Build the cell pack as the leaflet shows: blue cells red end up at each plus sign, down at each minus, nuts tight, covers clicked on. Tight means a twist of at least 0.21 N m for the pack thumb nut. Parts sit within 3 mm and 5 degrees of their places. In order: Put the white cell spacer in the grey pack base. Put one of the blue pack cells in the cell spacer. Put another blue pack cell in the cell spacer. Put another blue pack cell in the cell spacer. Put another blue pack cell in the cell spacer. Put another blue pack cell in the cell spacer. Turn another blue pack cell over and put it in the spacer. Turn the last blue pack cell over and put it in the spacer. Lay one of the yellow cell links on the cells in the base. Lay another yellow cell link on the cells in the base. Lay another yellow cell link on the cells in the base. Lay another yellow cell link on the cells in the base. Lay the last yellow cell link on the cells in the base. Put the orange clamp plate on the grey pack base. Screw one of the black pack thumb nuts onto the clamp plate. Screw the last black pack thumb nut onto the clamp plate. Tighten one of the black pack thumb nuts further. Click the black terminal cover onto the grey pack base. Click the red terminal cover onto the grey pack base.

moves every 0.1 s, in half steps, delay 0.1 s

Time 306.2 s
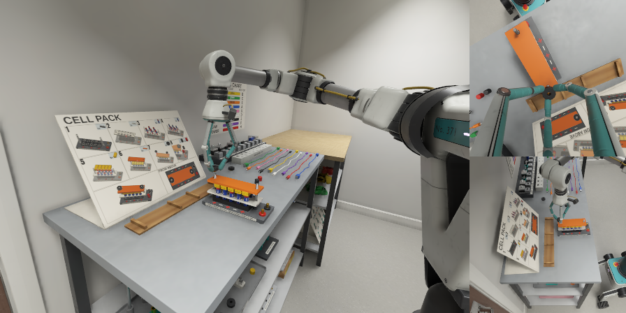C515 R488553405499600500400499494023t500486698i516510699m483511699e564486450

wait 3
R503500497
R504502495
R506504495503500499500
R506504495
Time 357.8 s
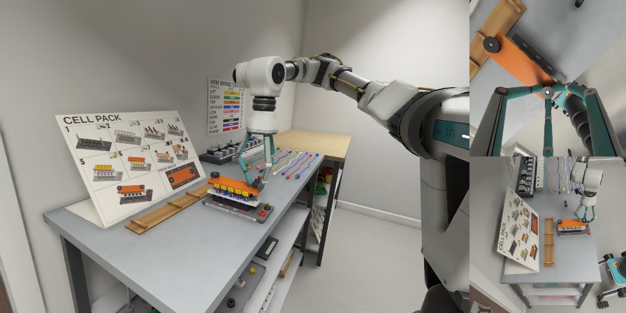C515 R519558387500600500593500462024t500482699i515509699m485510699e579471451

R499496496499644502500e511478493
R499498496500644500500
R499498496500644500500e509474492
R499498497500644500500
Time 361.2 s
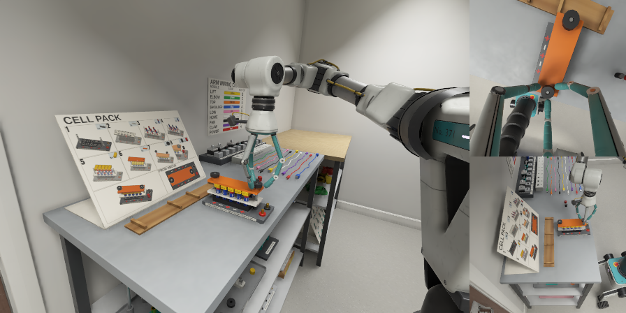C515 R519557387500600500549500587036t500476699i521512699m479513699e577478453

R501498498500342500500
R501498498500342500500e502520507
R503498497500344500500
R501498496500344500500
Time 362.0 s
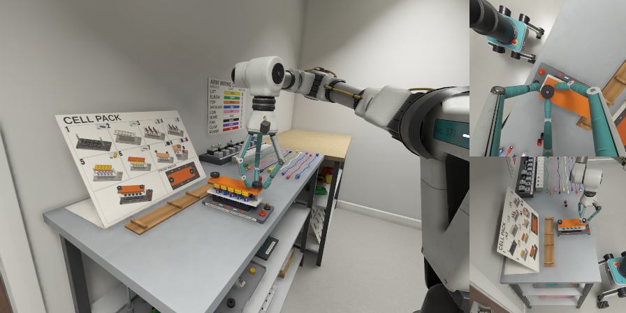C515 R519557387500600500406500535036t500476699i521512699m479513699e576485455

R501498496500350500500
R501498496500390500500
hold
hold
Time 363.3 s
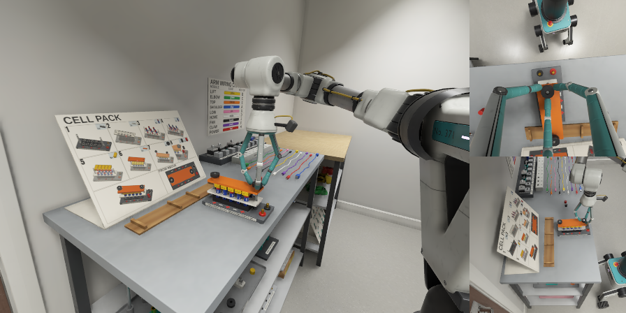C515 R519557387500600500409500459028t500479699i517510699m483510700e576487455

R501498496500564500500t500502499i496498498m505497498
R501500498502598501500t500508497i490495496m512492496e510486501
R501500498502626501500t500509497i488495495m513492495
R503498499502638501500m512492496
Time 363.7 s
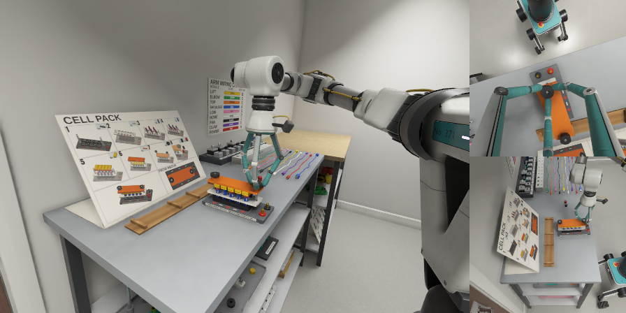C515 R519558387500600500401500487025t500480699i517507699m484511699e576486455

R503498499500642500500e511486499
R503498499500644500500m511491496
R501498496500644500500i487497496
R501498496500644500500e509486499
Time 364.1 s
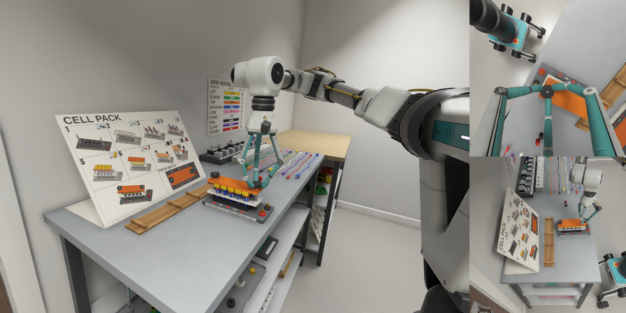C515 R519558387500600500426500567024t500481699i517507699m484511699e576482454

R501498496500644500500i486496496m512490495
R501498496502644501500
R501498496502644501500t500508498m513491495e512484502
R501498496502644501500m514491495
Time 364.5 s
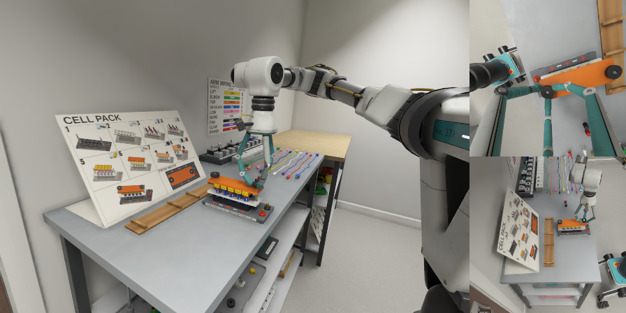C515 R519558387501600500496500600024t500481698i516508699m484510699e577480453

R501498496501644503500t500509497i485495495m515490494e511480497
R501498496499644502500
R501498496499644502500i484494495m516489494e513482498
R501498498500644500500
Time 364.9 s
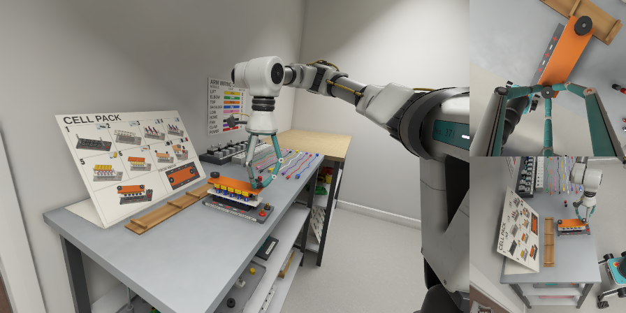C515 R519558387500600500569500572024t500482698i516508699m484511699e578477453

R501498498500644500500
R501498496500644500500i483495494e509484497
R501498496502644501500
R501498496502644501500e508478494
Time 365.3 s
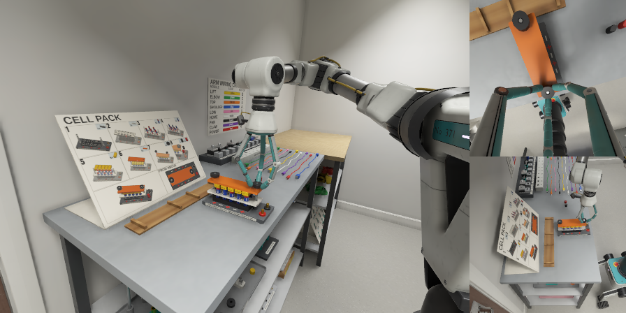C515 R519558387500600500599500511024t500482698i516508699m484511699e578474452

R501498496502644501500
R501498498500644500500t500510497i482494494m517488493e511476493
R501498498500644500500
R501498498500644500500
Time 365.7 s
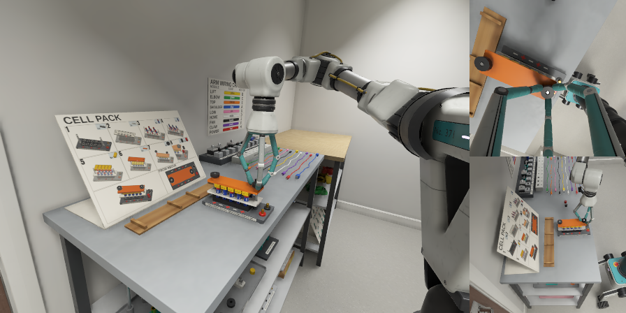C515 R519558387500600500578500437024t500482698i516508699m484510699e579470450

R501498496502644501500e509476492
R501498496502644501500
R501498498502644501500e510472488
R501498498500638500500
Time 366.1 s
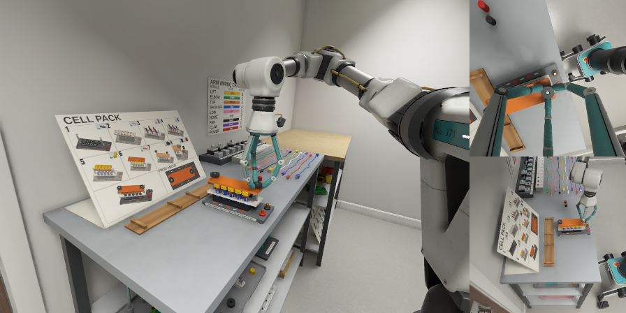C515 R519558387500600500509500400024t500482698i516508699m484510699e580466448

R501498498500600500500i481495494m518489493
R501498498500558500500
hold
hold
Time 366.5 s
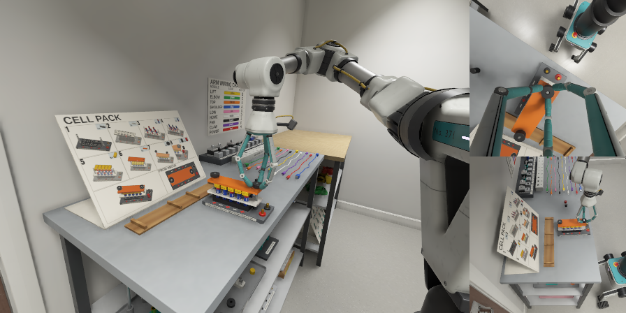C515 R519558387501600500450500413024t500482698i516508699m484510699e580462447

hold
hold
R501498498500498500500t500505499i490498498m509494497
R501498498501494503500t500499500i500500501m500500501
R501498496501488503500i501500500m499500500
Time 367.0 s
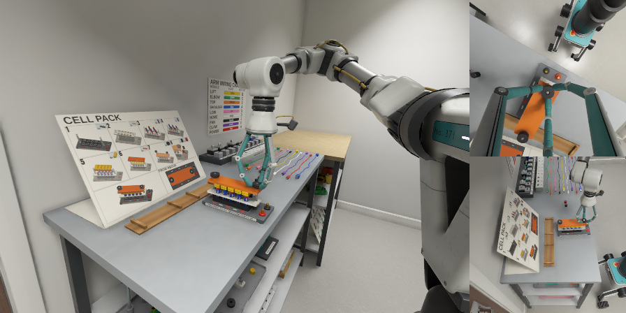C515 R519558387501600500447500415024t500482698i517508699m484510699e580462447

R501498496501476503500t500499500i501501500m499500500
R501498496500438500500t500498500i501501499m498501499e501514509
R501498498501396498500t500497500i502501500m498501500
R501498498501364498500i502501500m498501500
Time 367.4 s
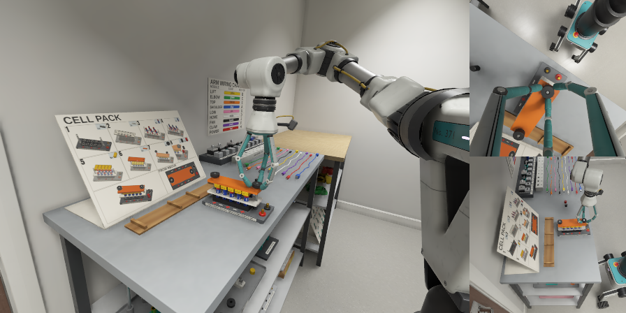C515 R519558387499600500459500409029t500479699i518509699m482511699e581463447

R501498498500350500500i502502500m498501500e499536516
R501498498500346500500t500499501m498501500
R501498496500344500500t500499501i501502500m498500500
R501498496502344501500e498528512
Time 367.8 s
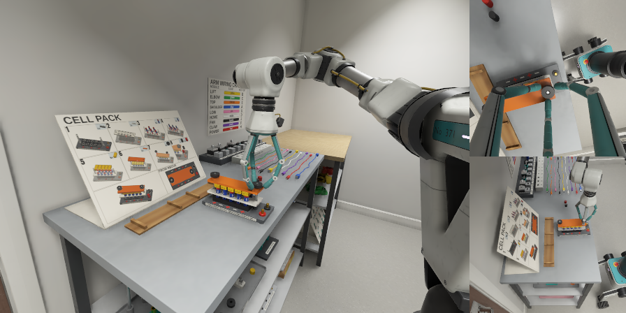C515 R519558387500600500535500406034t500477699i521511699m480513699e580468449

R499498496502344501500t500499500
R501498498502344501500
R501498496500344500500e502528513
R501498498500344500500
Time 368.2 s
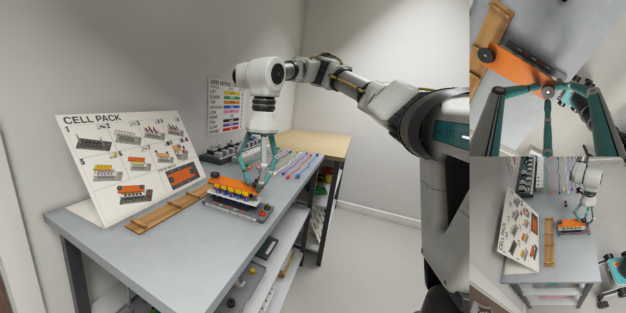C515 R519558387500600500597500476036t500475699i521512699m479512699e579473451

R501498498500344500500
R501498496502344501500e500524508
R501498498502344501500
R501498496502344501500
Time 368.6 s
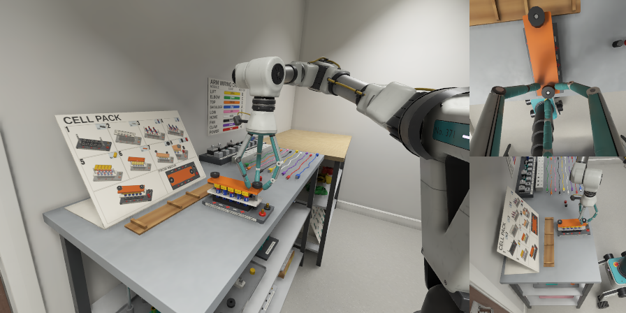C515 R519558387500600500581500558036t500475699i521512699m479512699e578477453

R501498496500344500500e501526509
R503498499501344498500
R501498498501342498500e500520506
R501498496500342500500
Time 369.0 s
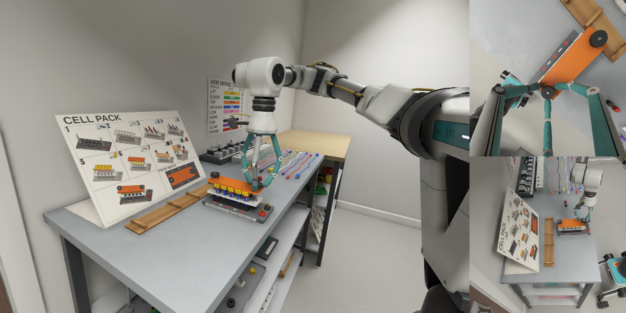C515 R519558387500600500509500600036t500475699i521512699m479512699e577480454

R501498498500344500500e504520508
R501498498500344500500
R501498498502344501500
R501498496502344501500e502520507
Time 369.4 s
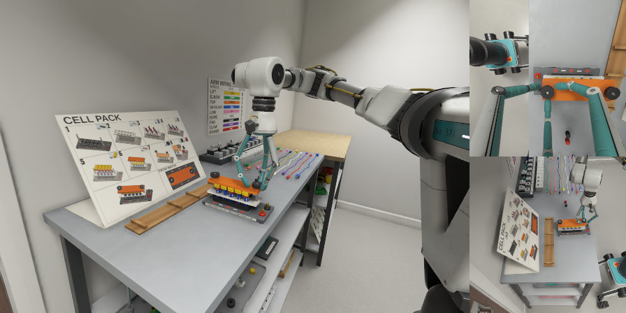C515 R519558387500600500429500571036t500475699i521512699m479512699e577483454

R501498496502344501500
R501496496500344500500e505516506
R501498496501350498500
R501498498501390498500
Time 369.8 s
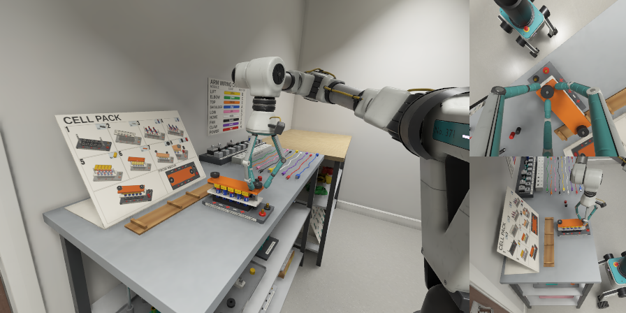C515 R519558387499600500400499503036t500475699i521512699m479512699e576485455

hold
R501498496502476501500
hold
R501498496
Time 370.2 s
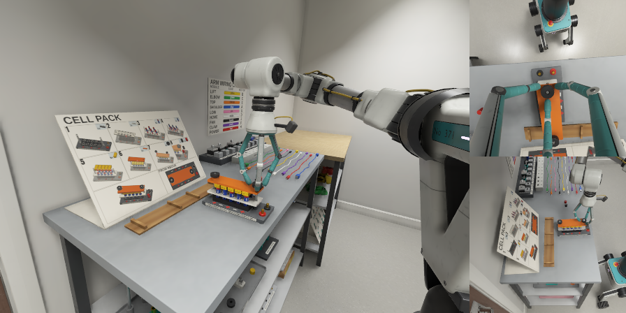C515 R519558387500600500410500457036t500475699i521512699m479512699e576487455

hold
Rt500505500i496498500m504498500
R503498499500504500500
R503496497500506500500t500505500i496498500m504498500
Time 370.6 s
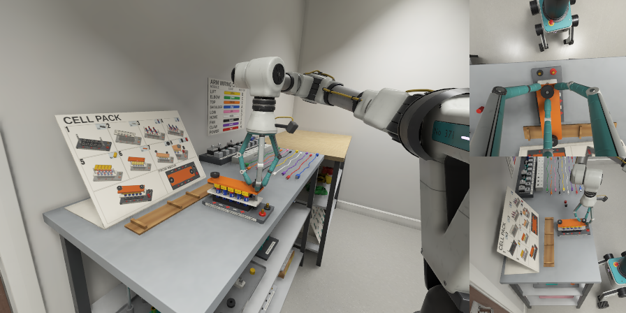C515 R519558387500600500410500457029t500479699i518510699m482511699e576487455

R503496497500510500500t500505500i496498500m504498500
R501498496500514500500t500499500i496498500m504497500
R501498496500520500500t500503499i497498499m504497499
R501498496500544500500t500509497i490494496m510494496e508496502
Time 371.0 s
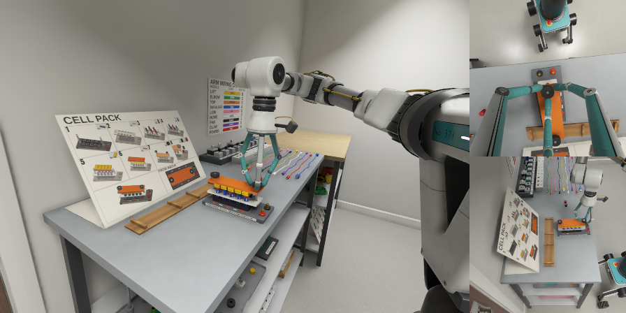C515 R519558387500600500407500463027t500480700i517509700m483510700e576487455

R501498498500580500500t500514496i484492494m516490494
R501498498500614500500t500514495i483492493m517489493e510488501
R501498496500634500500
R501498496499642502500t500513496i483492494
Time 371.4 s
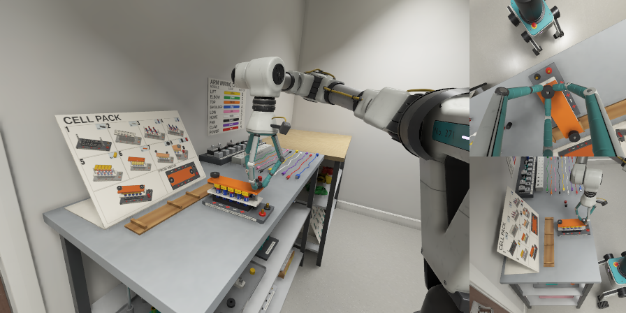C515 R519558387500600500400500505024t500482699i516508699m484510699e576485455

R501498496499644502500e512488502
R501496498499644502500
R501496498500644500500e509484499
R501498498500644500500
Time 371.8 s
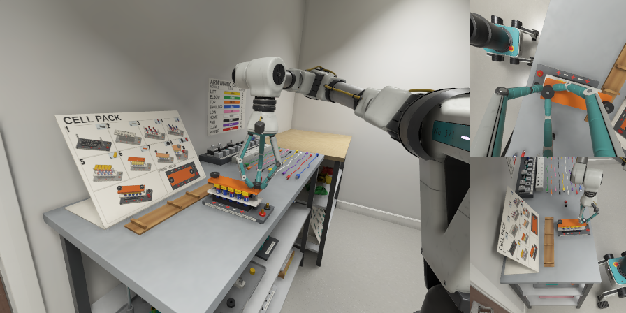C515 R519558387500600500441500581024t500482699i516508699m484510699e577482454

R501498498500644500500e511482499
R501498496499644502500i482493494m516489493
R501496496499644502500
R501498496499644502500e509484497
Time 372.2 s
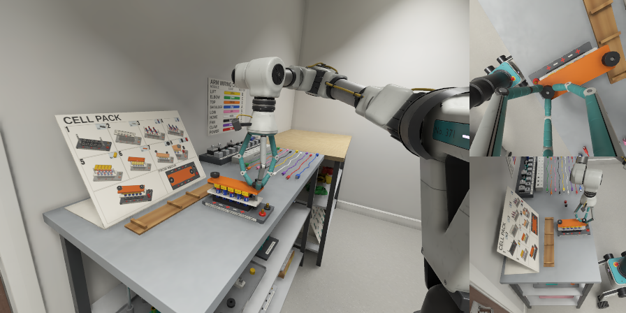C515 R519558387500600500507500600024t500482699i516509699m484510699e577480453

R501498498500644500500
R503498497500644500500
R503496497500644500500e511480497
R503496497499644502500
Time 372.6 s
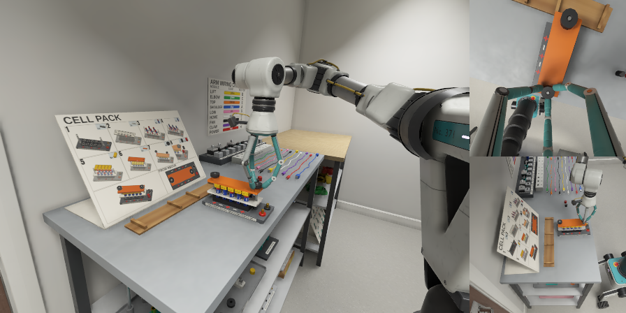C515 R519558387500600500576500565024t500482699i516509699m484510699e578477453

R503496497499644502500
R503498497500644500500e509482497
R501498496500644500500
R501498496500644500500
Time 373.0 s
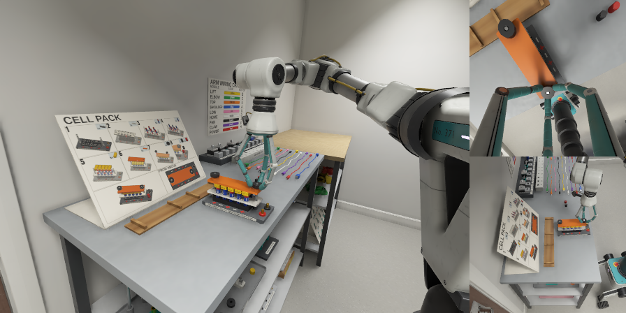C515 R519558387500600500598500481024t500482699i516509699m484510699e579473451

R501498496500644500500e509482497
R501498496499644502500
R501496496500644500500e511474493
R501498496500644500500i481493494m516489494
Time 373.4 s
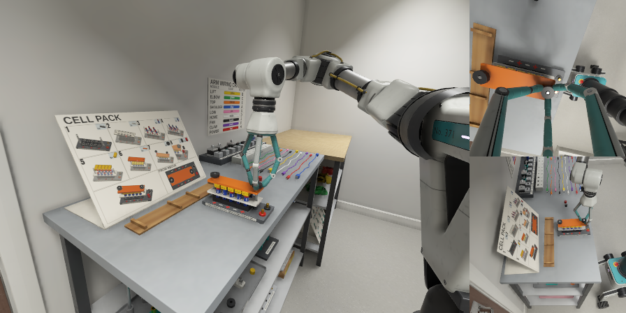C515 R519558387500600500555500417024t500482699i516509699m484510699e579469450

R501496496500644500500
R501498496499644502500e511476491
R501498496499644502500
R501498496499620502500
